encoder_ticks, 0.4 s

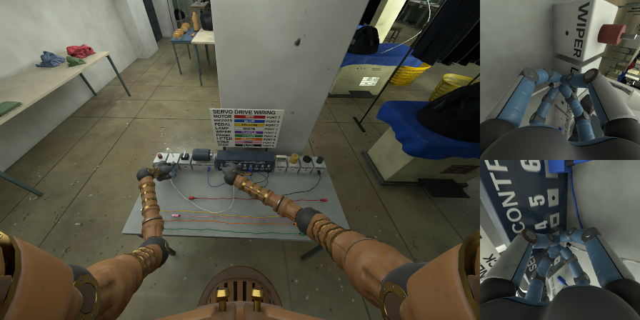R joints 16 32 -76 74 -8 -60 -66, 789 49 54, 70 2 -72, -49 74 -46, 10, tips 0 -13 174, 18 -5 176, -4 16 176, -11 0 172. L joints 27 17 -1 74 27 -53 -172, 804 482 54, 70 -7 -71, 54 70 46, 12, tips 0 14 174, 17 5 176, -4 -18 176, -11 0 173. Torso joints 532. Base. Head 0 50. Camera 113 2 973, 64 0 -77, 0 -100 0
2235,2418,1180,2891,1955,1371,1298,10,0,-13,174,18,-5,176,-4,16,176,-11,0,172,2355,2241,2038,2886,2361,1439,93,12,0,14,174,17,5,176,-4,-18,176,-11,0,173,532,0,0,2048,2048,2616

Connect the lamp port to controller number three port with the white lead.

2240,2395,1172,2881,1856,1409,1364,0,0,-5,169,-2,0,164,0,-4,163,2,0,164,2503,2232,1848,2873,2456,1530,88,0,0,6,169,-2,0,163,0,2,164,2,0,164,533,0,0,2048,2048,2617
